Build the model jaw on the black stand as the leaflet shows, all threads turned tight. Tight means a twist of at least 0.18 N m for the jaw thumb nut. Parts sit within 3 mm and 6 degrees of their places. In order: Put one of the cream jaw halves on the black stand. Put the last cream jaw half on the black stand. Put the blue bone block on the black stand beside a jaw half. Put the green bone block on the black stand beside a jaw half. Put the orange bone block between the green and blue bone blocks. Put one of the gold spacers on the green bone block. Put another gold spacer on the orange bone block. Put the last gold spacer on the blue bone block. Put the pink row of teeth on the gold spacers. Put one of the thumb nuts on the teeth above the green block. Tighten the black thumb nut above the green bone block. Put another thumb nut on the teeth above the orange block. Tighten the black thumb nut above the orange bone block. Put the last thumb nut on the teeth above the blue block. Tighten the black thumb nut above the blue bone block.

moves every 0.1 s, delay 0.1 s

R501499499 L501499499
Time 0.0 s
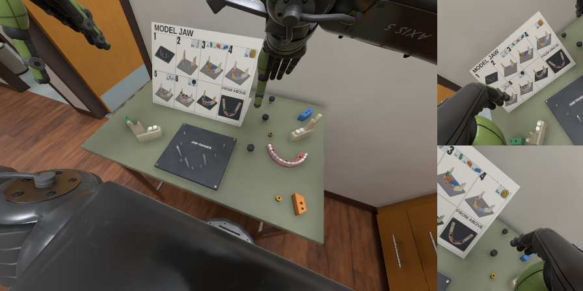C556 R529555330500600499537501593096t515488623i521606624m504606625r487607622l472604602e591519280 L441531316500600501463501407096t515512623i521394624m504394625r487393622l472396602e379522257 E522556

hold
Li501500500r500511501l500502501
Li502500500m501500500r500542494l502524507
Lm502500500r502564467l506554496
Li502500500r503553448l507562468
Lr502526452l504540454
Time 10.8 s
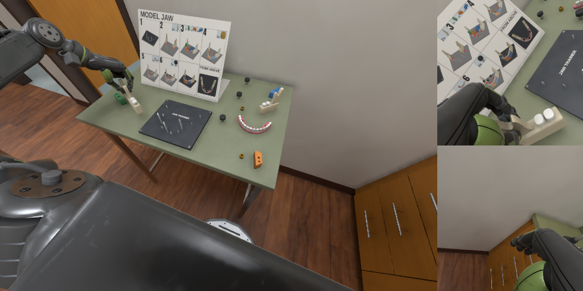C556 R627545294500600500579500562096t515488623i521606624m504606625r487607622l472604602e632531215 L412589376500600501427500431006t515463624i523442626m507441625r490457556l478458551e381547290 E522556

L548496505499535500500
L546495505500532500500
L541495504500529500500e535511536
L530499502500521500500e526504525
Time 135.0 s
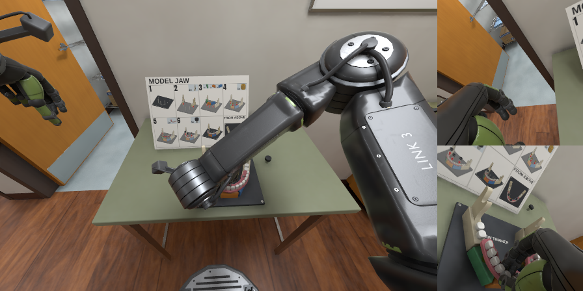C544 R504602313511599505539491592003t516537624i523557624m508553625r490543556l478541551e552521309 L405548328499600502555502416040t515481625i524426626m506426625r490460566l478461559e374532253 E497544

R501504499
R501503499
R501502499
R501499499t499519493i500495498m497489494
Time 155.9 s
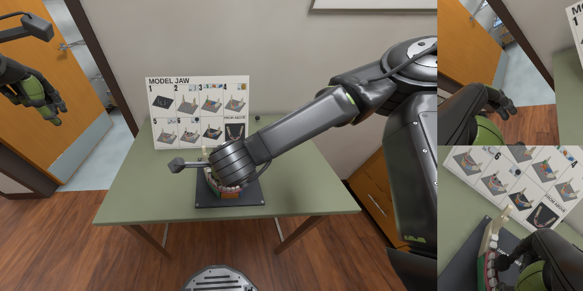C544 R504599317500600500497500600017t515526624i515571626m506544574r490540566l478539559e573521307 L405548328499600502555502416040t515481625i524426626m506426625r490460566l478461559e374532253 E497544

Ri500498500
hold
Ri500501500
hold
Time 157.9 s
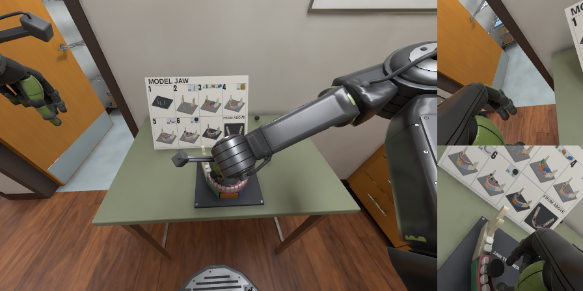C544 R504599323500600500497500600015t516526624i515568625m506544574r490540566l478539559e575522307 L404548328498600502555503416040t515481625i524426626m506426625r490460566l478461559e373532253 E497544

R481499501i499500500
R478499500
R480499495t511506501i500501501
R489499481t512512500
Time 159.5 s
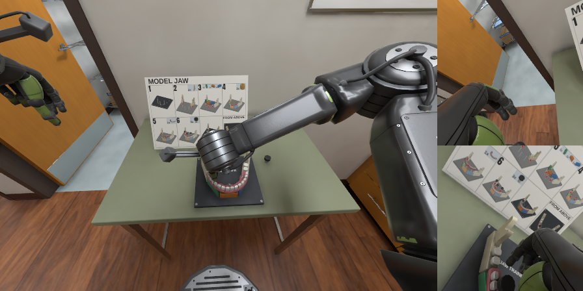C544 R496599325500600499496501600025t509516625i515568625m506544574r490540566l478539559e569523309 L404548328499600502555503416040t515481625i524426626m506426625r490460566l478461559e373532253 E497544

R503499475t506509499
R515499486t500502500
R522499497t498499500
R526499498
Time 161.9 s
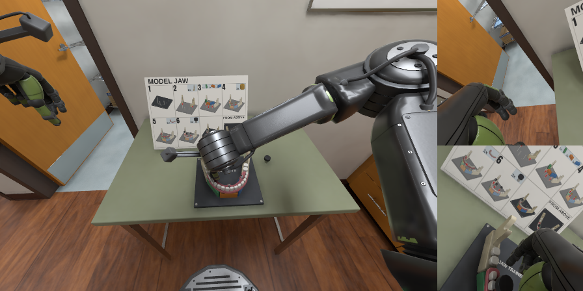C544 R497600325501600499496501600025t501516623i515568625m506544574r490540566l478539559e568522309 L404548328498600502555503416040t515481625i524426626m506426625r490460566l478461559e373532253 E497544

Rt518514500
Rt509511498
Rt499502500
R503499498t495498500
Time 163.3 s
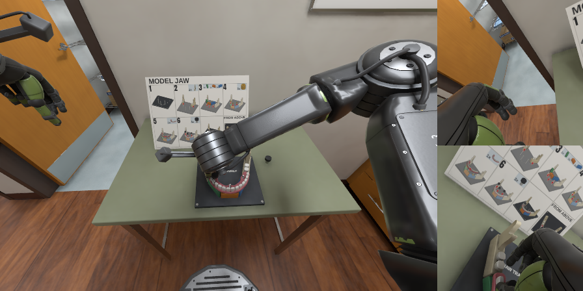C544 R495600323500600499497501600016t515525624i515568625m506544574r490540566l478539559e567522309 L405548328499600502555502416040t515481625i524426626m506426625r490460566l478461559e374532253 E497544

R516499491t501500500
R523500499i500497500
R528500498i499495499
R522500501t501501500i499490499
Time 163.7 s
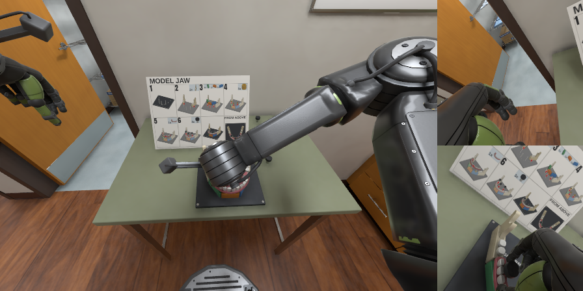C544 R500599318499600500496500600020t514525624i516576626m506544574r490540566l478539559e572521308 L405548328499600502555502416040t515481625i524426626m506426625r490460566l478461559e375532253 E497544

R508500509i500490498
R493500511i500497499
R484500505i500501500
R486499501
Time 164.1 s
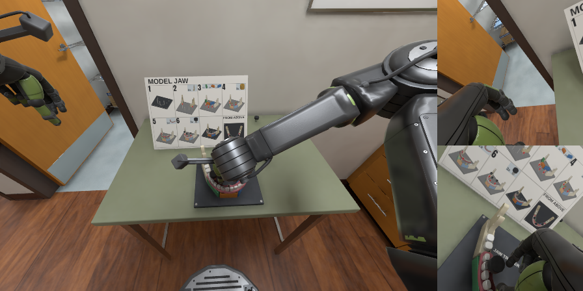C544 R503600321500600500497500600014t515526624i515566625m506544574r490540566l478539559e574522308 L404548328498600502555503416040t515481625i524426626m506426625r490460566l478461559e373532253 E497544

hold
hold
hold
hold
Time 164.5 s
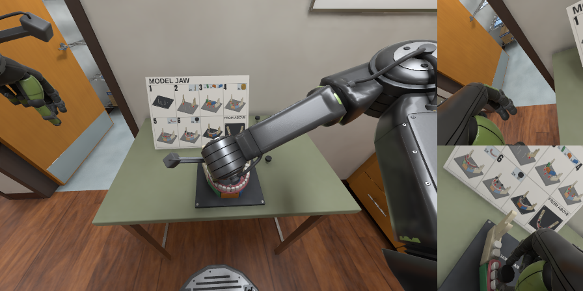C544 R500600321500600499497501600015t515526624i515568625m506544574r490540566l478539559e572522308 L404548328499600502555502416040t515481625i524426626m506426625r490460566l478461559e374532253 E497544

R500499499
hold
R498499500
hold
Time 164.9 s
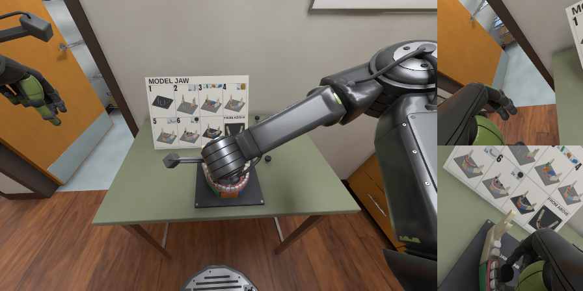C544 R500600321500600500497500600015t515526624i515568625m506544574r490540566l478539559e571522308 L404548328499600502555502416040t515481625i524426626m506426625r490460566l478461559e374532253 E497544

hold
R501499499
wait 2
Rt500504499i500497499
R502499499500500499500t501512497i501489497m500500498r500500498l501500499
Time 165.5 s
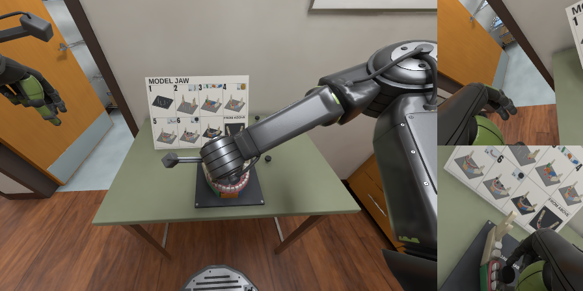C544 R499600321500600500497500600015t515526624i515568625m506544574r490540566l478539559e570522308 L404548328499600502555502416040t515481625i524426626m506426625r490460566l478461559e374532253 E497544

Rt500505500i500496500m501500500r500500501l501500500
Rt500502500i500499500r500500501
Rt501519494i502483494m500500499r500500499l500500499
Rt504535484i506467484m500500497r500500497l500500497
Rt505543478i508460478
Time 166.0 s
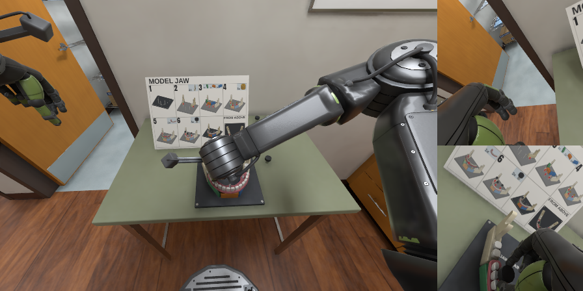C544 R499600321501600500497501600010t516529624i515565625m507544573r490540566l479539559e570522308 L404548328499600502555502416040t515481625i524426626m506426625r490460566l478461559e374532253 E497544

Rt505541478m500500497r500500497
Rt505542478i508460478m500500497r500500497l501501498
R501499500m500500497l501501498
Rm500500497r500500497l501501498
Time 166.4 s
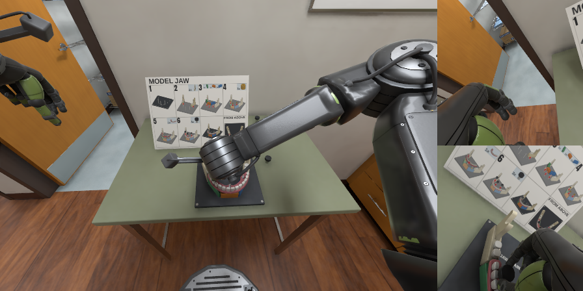C544 R499600321501600499497501600008t516531624i515564624m507544569r490540562l479540556e570522309 L404548328499600502555502416040t515481625i524426626m506426625r490460566l478461559e374532253 E497544

Ri508460477m500500497l500500498
R501499500500503500500m500500497r500501497l500500498
R501499500500516500500
R501499500500530500500m500501497r500501498l500501498e470497502
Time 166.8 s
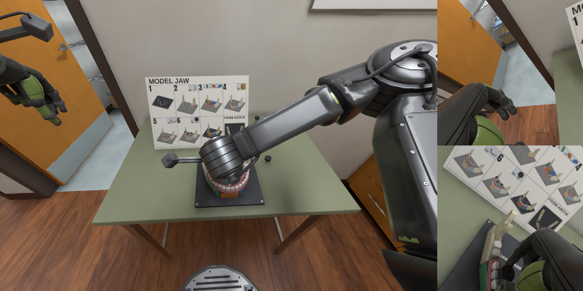C544 R499600321501600499498501600008t516531624i516564624m507544566r490540559l479540553e570522309 L404548328499600502555502416040t515481625i524426626m506426625r490460566l478461559e374532253 E497544

R501499500501537500500
R502499500501539500500
R503499500500540500500t512541478r499501499l500501499
R504499499500538500500
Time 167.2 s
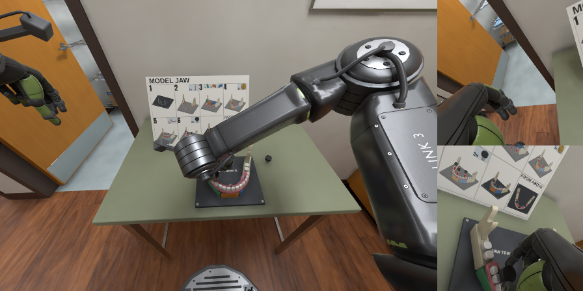C544 R499599321500600500546500589008t508531623i517563624m507545563r490541557l479541551e557522310 L405548328499600502555502416040t515481625i524426626m506426625r490460566l478461559e374532253 E497544

R504499498500529499500t516541477i506461478
R503499498500519499500t517542477r500502499
R503499498500514499500
R503499498500513500500
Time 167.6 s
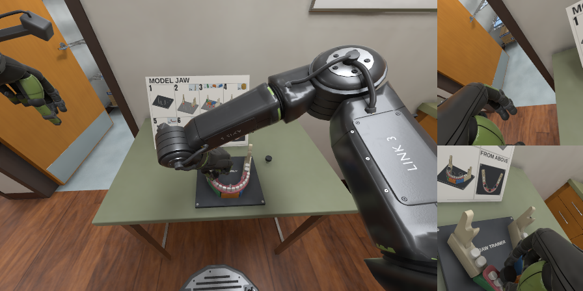C544 R499599321500600500577500564007t506532623i518563624m507545563r490542556l478542551e550525310 L405548328499600502555502416040t515481625i524426626m506426625r490460566l478461559e374532253 E497544

R503499497500514500500t519542477i505462479
R503499497500514500500
R501499499500495500500t521542476
R501499499500489500500
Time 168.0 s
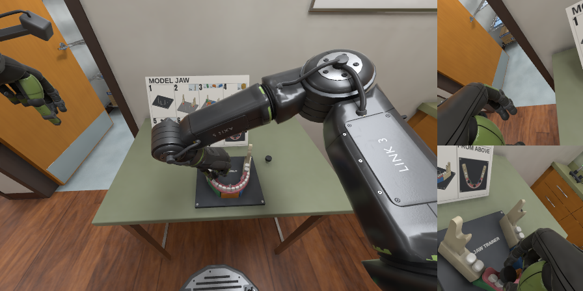C544 R499599321500600501588500548007t506532623i518562624m507545563r490543556l478542551e547526310 L405548328499600502555502416040t515481625i524426626m506426625r490460566l478461559e374532253 E497544

hold
Rt520543476i506462479
hold
R502499499500505500500t521543475
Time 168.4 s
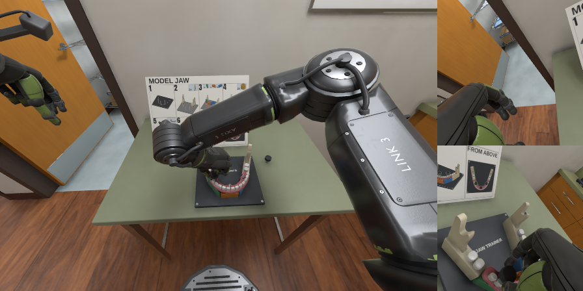C544 R499599322500600501584500555008t508531623i518563624m507545563r490543556l478542551e548525310 L405548328499600502555502416040t515481625i524426626m506426625r490460566l478461559e374532253 E497544

R502499499500513500500
R501499499500519500500e494517505
R501499499500521500500e497527508
R502499499500517500500t510524491i502479492e499525507
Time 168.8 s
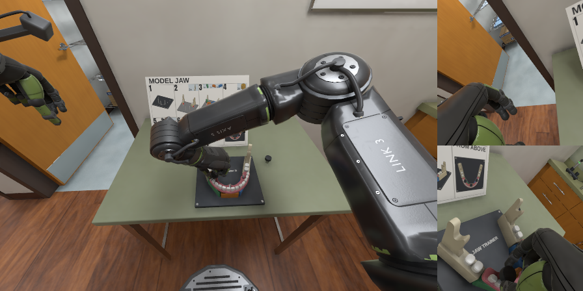C544 R499599322500600501591499541008t512531623i517563624m507545563r490543556l478542551e547528311 L405548328499600502555502416040t515481625i524426626m506426625r490460566l478461559e374532253 E497544

Rt496499500i500499500
R498499494499502501500t487479507i501506501
Rt488473508i500510501
R496499493t486467507i500509501m500499503r500499502l500499501
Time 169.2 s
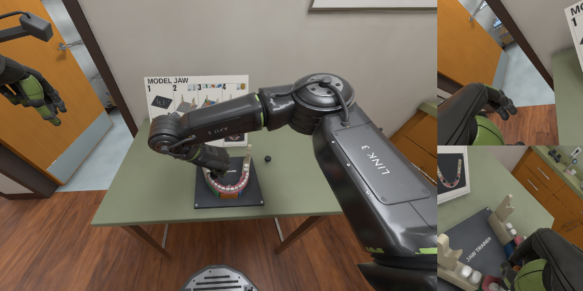C545 R500599322501600501596499526000t524551617i517560624m507545563r490543556l478542551e546535312 L404548327498600502555502416040t515481625i524426626m506426625r490460566l478461559e373532252 E497544

Rt485462507i499504501m500499506r500496504l501497503
Rt483459507i499502501r500499505l500499504
Rt482458506i499501501m500500506r500499503l501498504
Rt482464502m500500506r500500506l500499506
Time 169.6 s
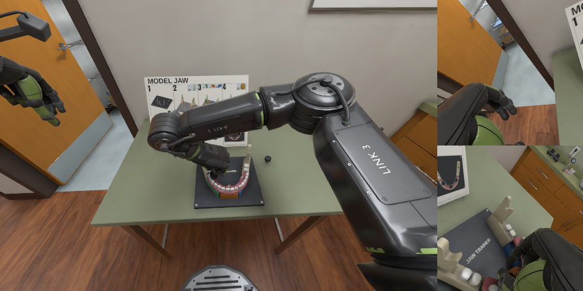C545 R499598322500600501597499526006t522535621i516568625m507544568r490541559l478540553e547534312 L404548327499600502555502416040t515481625i524426626m506426625r490460566l478461559e373532252 E497544

Rt500499500
R502500501t507514501i500501500r500499505
Rt508519501r500500502
Rt505512500
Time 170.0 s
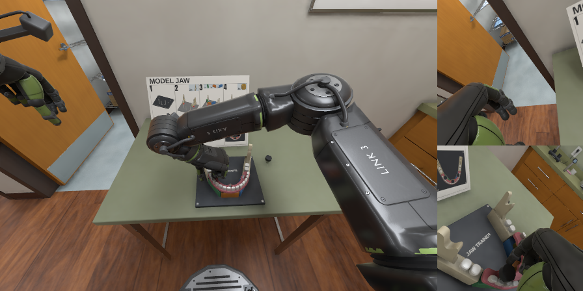C544 R499600322501600500596499527031t510511624i516570626m507543573r490540565l478539559e547535313 L405548328499600502555502416040t515481625i524426626m506426625r490460566l478461559e374532253 E497544

Ri499500500
Rm499500501
Rt501501500
hold
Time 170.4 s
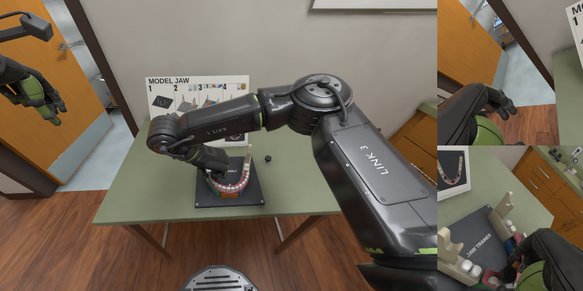C544 R499600321501600500596499527020t515523624i515571626m507543574r490540566l478539559e547535313 L405548328499600502555502416040t515481625i524426626m506426625r490460566l478461559e374532253 E497544

R502499499
hold
R502499499
hold
hold
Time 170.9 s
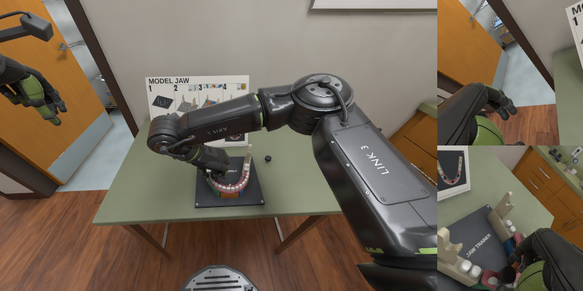C544 R499600321500600500596500527019t515523624i515571626m506543574r490540566l478539559e547535313 L405548328499600502555502416040t515481625i524426626m506426625r490460566l478461559e374532253 E497544

R503490500500499500500t500496500i500504500e501488497
R508482501500497500500e505474493
R524481504500492500500t500497500e522471493
R542486509500486500500e543479495
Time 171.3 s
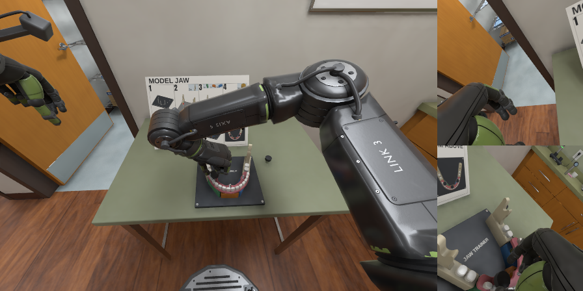C544 R502595322501600500595499530024t515520624i515574626m506543574r490540566l478539559e548529311 L405548328499600502555502416040t515481625i524426626m506426625r490460566l478461559e374532253 E497544

R556493513500481500500e561488494
R564499516500478500500e571495489
R565501519500477500500e575500482
R563502522500477500500e574504475
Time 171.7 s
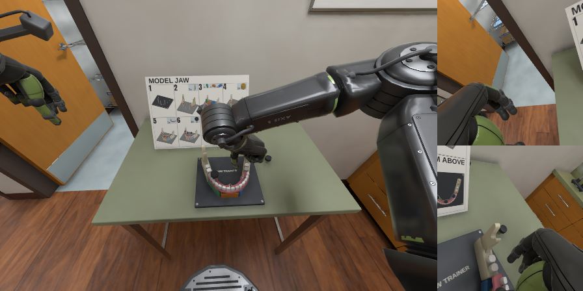C544 R526593328500600500582500557025t515519624i515575626m506543574r490540566l478539559e573523308 L405548328499600502555502416040t515481625i524426626m506426625r490460566l478461559e374532253 E497544

R560502527500476499500
R558501532501476499500
R556501538501476499500
R553501543500476499500
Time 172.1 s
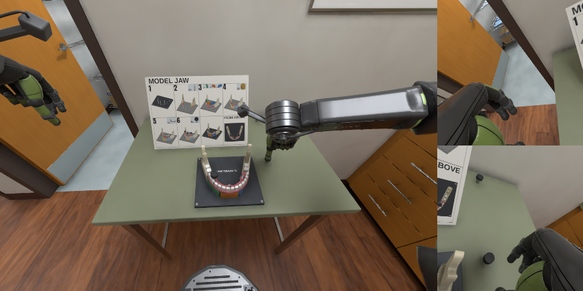C544 R548594339500600500561500579025t515519624i515575626m506543574r490540566l478539559e603527295 L404548328499600502555502416040t515481625i524426626m506426625r490460566l478461559e373532253 E497544

R551502546500477500500
R549502548500477500500
R547501549501477500500e513510487
R546502548501477500500
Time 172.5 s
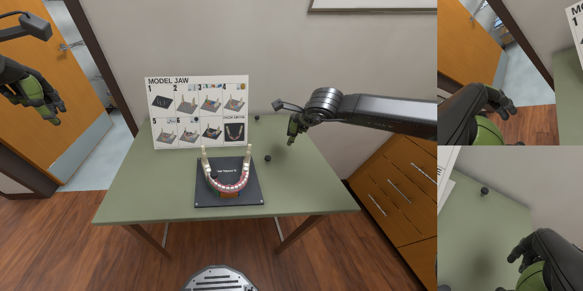C544 R570595359500600499529501596025t515519624i515575626m506543574r490540566l478539559e618535283 L404548328499600502555502416040t515481625i524426626m506426625r490460566l478461559e373532253 E497544

R541507542501480500500
R533513534501484500500
R518516520501491500500
R507516509
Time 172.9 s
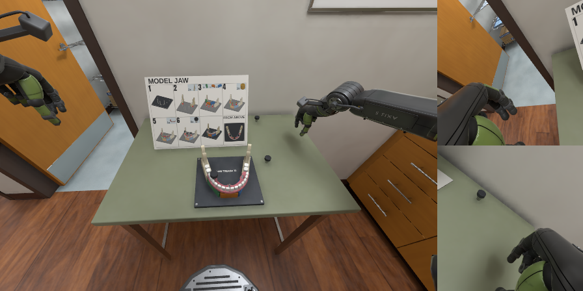C544 R587599376501600499500501600025t515519624i515575626m506543574r490540566l478539559e619539283 L404548328499600502555502416040t515481625i524426626m506426625r490460566l478461559e373532253 E497544

R500510502501499501500
hold
hold
hold
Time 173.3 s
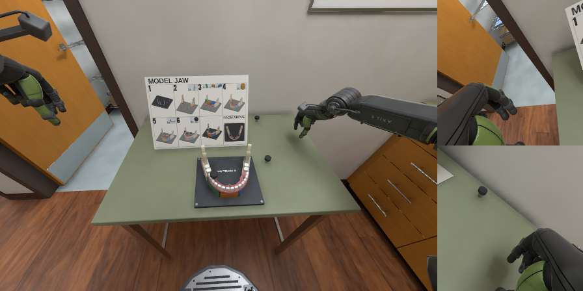C544 R589604379500600500496500600025t515519624i515575626m506543574r490540566l478539559e618542284 L404548328499600502555502416040t515481625i524426626m506426625r490460566l478461559e373532253 E497544

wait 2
R499499499
hold
R499499499
hold
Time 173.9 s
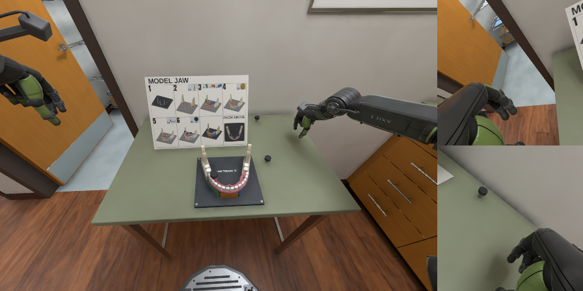C544 R589604379500600500496500600025t515519624i515575626m506543574r490540566l478539559e618542285 L404548328499600502555502416040t515481625i524426626m506426625r490460566l478461559e373532253 E497544

hold
hold
B500497503
B499489513
B498478527
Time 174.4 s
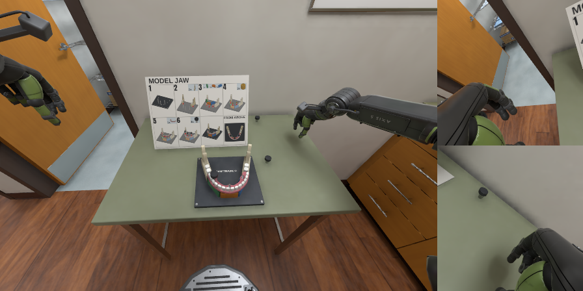C544 R589604379500600500496500600025t515519624i515575626m506543574r490540566l478539559e619542284 L404548328499600502555502416040t515481625i524426626m506426625r490460566l478461559e373532253 E497544

R503500499500500500500 B498466540
B498456551
B497448560
B497443566
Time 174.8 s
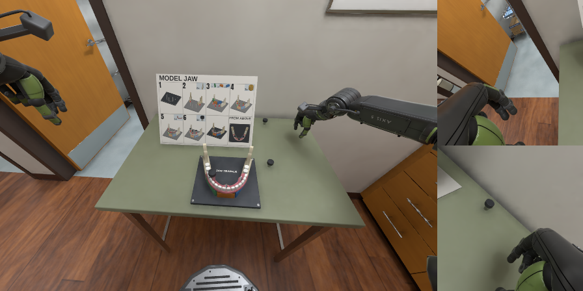C544 R590604379500600500496500600025t515519624i515575626m506543574r490540566l478539559e618542282 L405548328499600502555502416040t515481625i524426626m506426625r490460566l478461559e372532257 E497544

B498440571
B499441571
R500499500 B498444567
B498448562
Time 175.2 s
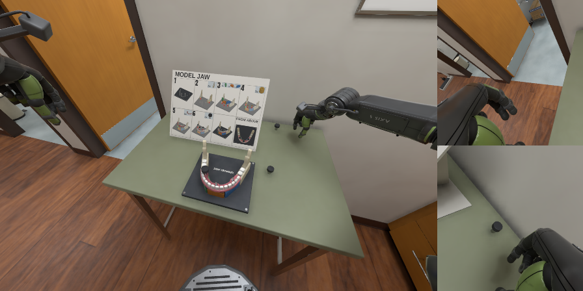C544 R589604379500600500496500600025t515519624i515575626m506543574r490540566l478539559e616542283 L404548328498600502555503416040t515481625i524426626m506426625r490460566l478461559e370532257 E497544

B498455553
B498464542
B498475530
B499487516
